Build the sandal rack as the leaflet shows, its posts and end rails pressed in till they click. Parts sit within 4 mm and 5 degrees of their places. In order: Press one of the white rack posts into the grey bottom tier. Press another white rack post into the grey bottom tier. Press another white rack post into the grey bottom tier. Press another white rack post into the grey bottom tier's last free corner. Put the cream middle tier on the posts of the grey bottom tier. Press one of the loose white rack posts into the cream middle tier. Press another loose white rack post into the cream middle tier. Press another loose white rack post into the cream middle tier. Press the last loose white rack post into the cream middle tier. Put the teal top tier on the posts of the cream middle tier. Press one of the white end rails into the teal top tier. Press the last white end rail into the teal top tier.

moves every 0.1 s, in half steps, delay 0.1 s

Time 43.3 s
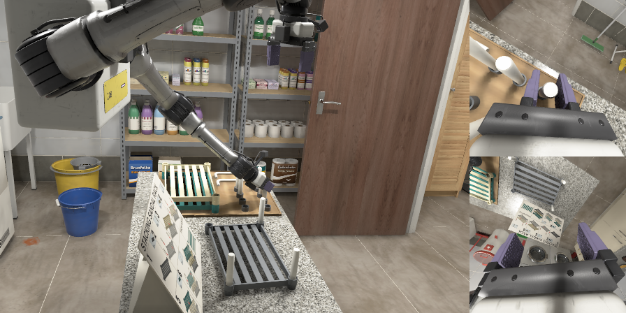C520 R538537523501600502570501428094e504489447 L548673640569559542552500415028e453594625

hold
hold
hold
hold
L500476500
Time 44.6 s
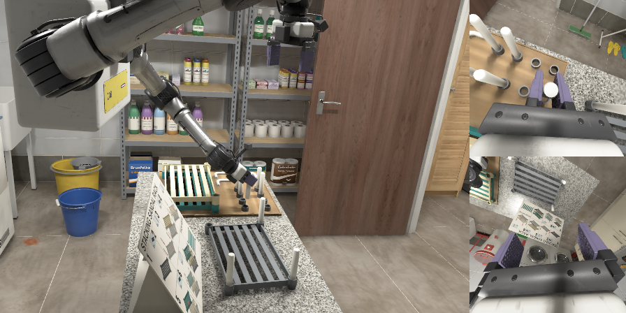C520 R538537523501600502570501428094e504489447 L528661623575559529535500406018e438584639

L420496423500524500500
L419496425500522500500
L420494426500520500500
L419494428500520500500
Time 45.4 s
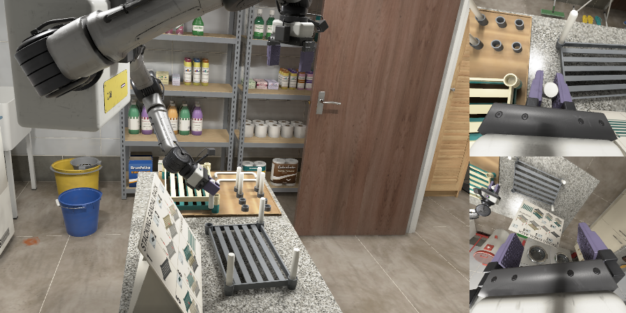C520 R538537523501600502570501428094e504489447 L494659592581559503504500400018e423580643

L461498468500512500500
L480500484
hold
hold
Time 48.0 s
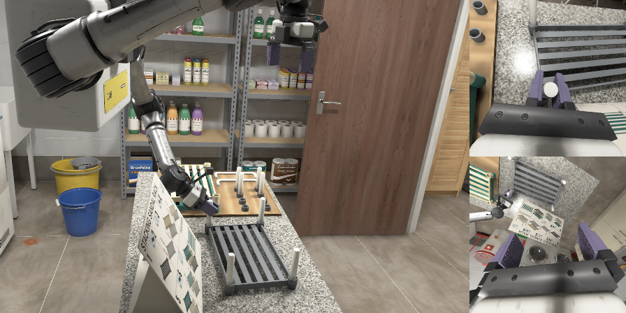C520 R538537523501600502570501428094e504489447 L496670574581559497496500400018e425594633

hold
hold
L498498499
L481486501
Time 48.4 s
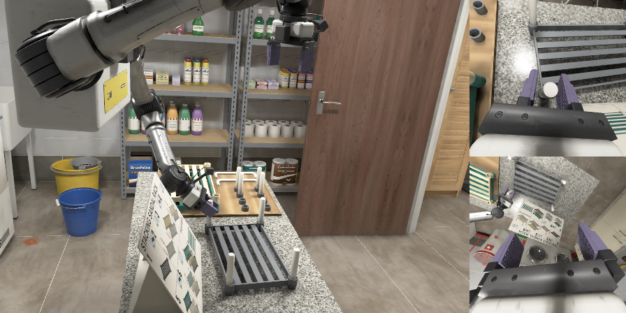C520 R538537523501600502570501428094e504489447 L496670574581559497496500400034e425594632

L461470503500498500540
L447456511499494502540
L450450519499490502540
L473454535500480500540
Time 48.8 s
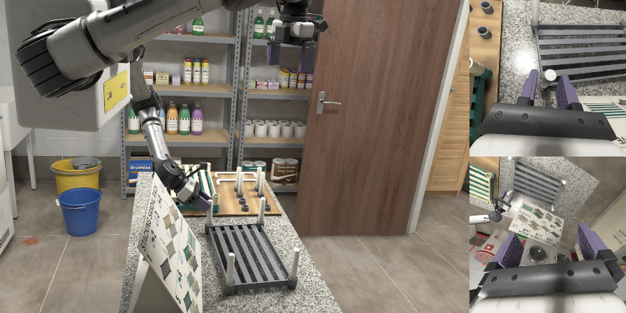C520 R538537523501600502570501428094e504489447 L489664575580559498498500400034e421590636

L498464547499468502540
L511470553499462502539
L512472555499462502500
L510474554499462502500
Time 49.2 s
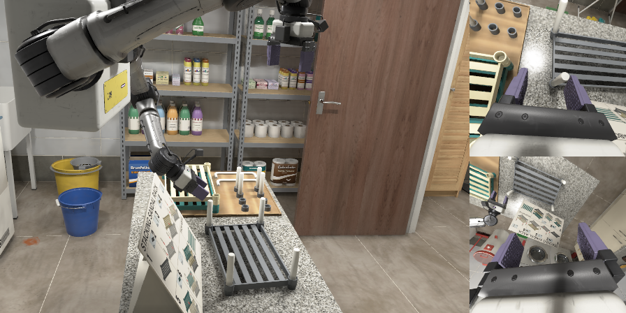C520 R538537523501600502570501428094e504489447 L486656584578561514518499402068e419585640

L508476553497462501500
L507480555497462501500
L506480561499462502500
L505480568499462502500
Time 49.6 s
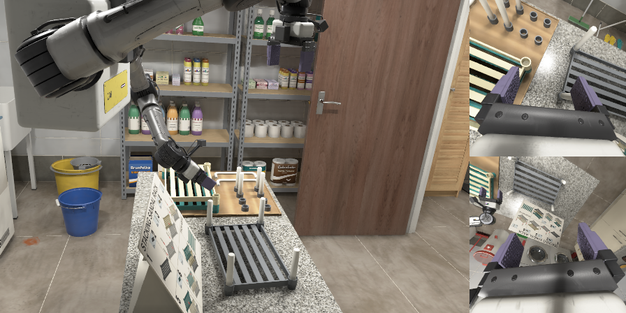C520 R538537523501600502570501428094e504489447 L488651596571562534545497411089e419582642

L500484572499464502500
L496490571499464502500
L490496568499462502500
L488498565499462502500
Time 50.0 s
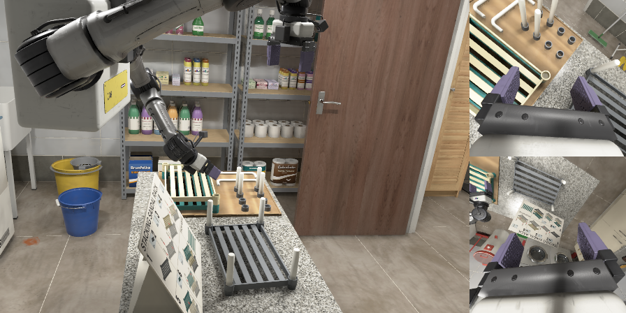C520 R538537523501600502570501428094e504489447 L488647611559563551567497426089e419577645

L486500564499462502500
L482500563499462502500
L477500563498462503500
L475500564498462503500
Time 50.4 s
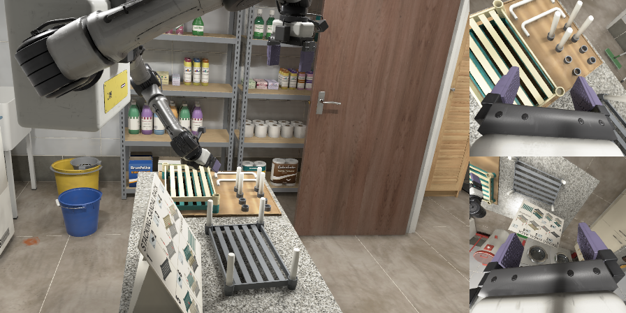C520 R538537523501600502570501428094e504489447 L485647624541565564585497448089e419574646

L471500562497462501500
L465502561499464502500
L463504560499464502500
L462508554499462502500
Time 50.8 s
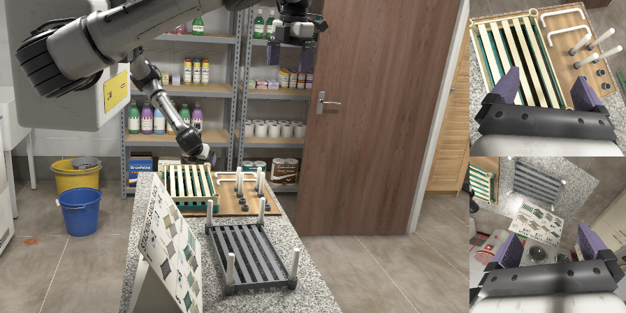C520 R538537523501600502570501428094e504489447 L478648638521566572596498473089e419569649

L460512549498462503500
L461514544498464503500
L463516541497466501500
L469514530498474499500
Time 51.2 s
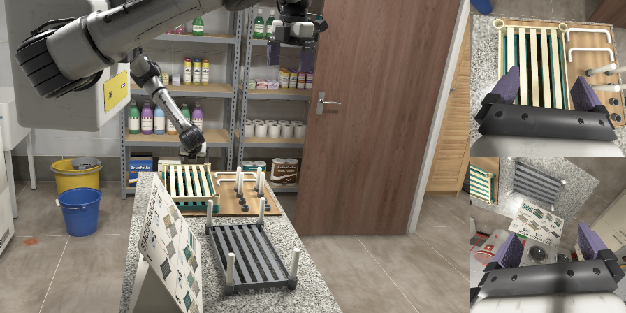C520 R538537523501600502570501428094e504489447 L470650649500568574600500500089e418566650

L479510520499482502500
L488506509499490502500
hold
hold
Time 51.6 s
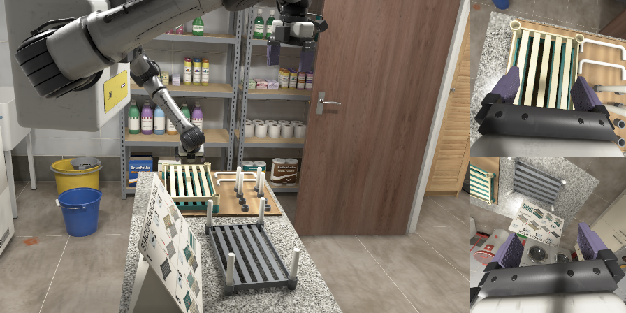C520 R538537523501600502570501428094e504489447 L465652653489568572599500515089e417565650

hold
L501520498497500501500
L500542496494500499500
L499556495492500498500
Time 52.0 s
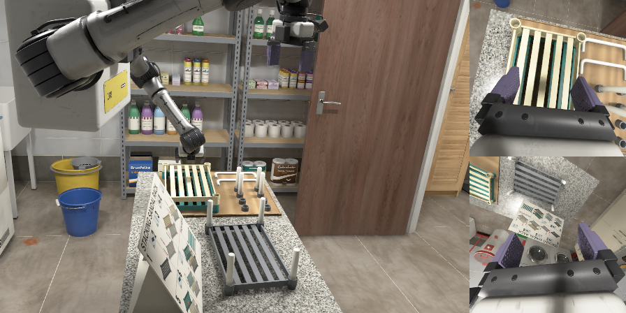C520 R538537523501600502570501428094e504489447 L465655653489569571599500515089e417567650

L499560497491500499500
L501556498494500499500
L499548497
L498538499
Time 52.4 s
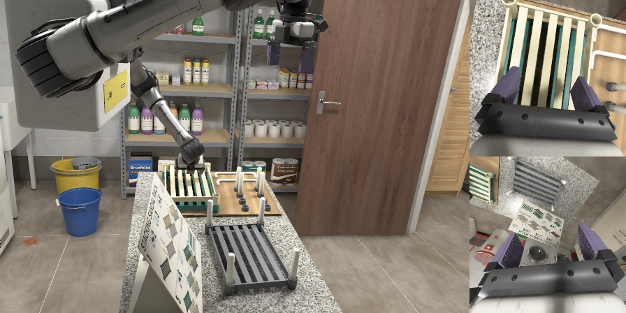C520 R538537523501600502570501428094e504489447 L465667653489573568599500516089e416575645

L500530500
L501524498
L501520498
L500512500
